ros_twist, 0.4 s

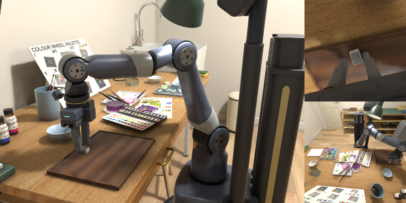R 384 378 38, -1 -1 -100, 8 -100 1, 35. Base. Camera -57 970 402, 33 -89 -32, -94 -35 -1

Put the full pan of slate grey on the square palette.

twist: {linear: {x: 0.000, y: -0.001, z: -0.028}, angular: {x: 0.00, y: 0.00, z: 0.00}}
gripper: {position: 0.035}
cmd_vel: {linear: {x: 0.000, y: 0.000}, angular: {z: 0.000}}
